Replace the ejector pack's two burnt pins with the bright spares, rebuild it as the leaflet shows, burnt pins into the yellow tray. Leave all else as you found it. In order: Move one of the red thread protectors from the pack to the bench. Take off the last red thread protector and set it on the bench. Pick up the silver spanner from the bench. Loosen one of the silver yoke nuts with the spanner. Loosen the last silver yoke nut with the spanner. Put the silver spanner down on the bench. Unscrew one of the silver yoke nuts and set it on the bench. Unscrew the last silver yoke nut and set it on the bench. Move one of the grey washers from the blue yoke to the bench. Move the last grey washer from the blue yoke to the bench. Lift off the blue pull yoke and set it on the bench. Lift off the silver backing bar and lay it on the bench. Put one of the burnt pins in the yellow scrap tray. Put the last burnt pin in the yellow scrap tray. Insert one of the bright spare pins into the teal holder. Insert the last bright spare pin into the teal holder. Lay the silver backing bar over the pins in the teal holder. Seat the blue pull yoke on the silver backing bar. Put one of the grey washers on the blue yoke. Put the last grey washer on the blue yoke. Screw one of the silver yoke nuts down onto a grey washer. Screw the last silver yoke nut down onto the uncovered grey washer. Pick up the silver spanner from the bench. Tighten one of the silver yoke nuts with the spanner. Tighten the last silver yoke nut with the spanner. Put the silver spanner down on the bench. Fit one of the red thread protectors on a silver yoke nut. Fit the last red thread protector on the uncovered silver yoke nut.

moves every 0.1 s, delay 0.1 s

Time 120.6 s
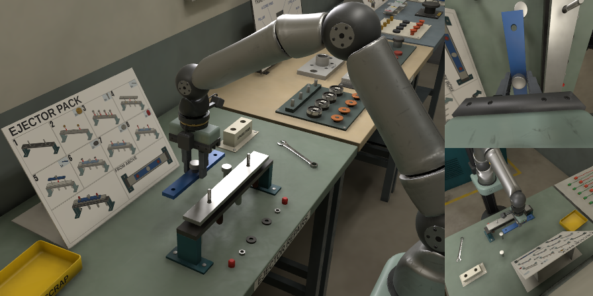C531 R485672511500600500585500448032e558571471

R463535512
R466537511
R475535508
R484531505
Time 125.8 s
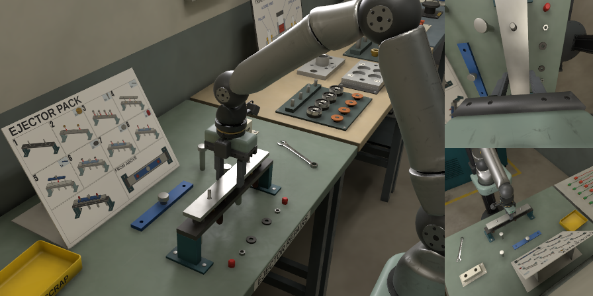C531 R507670503500600500586500448044e571561464

R499472500
R495479498
R489487496
R480493492
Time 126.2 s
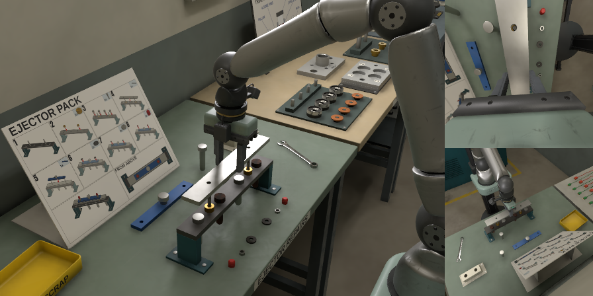C531 R507661503500600500586500448044e574559460

R472500489
R465507486e478512510
R461513485
R461520485
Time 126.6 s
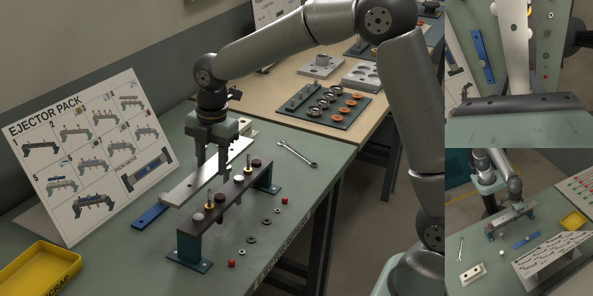C531 R495661499501600500585500448044e567562463

R462525485
R466529486
R471533488
R477537491
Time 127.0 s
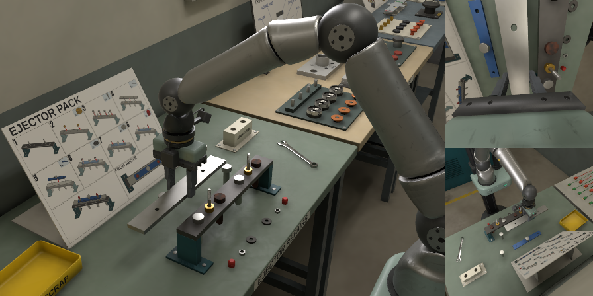C531 R478673492500600500585500448044e553571466

R483538494
R491534496
R496528498
R499519500
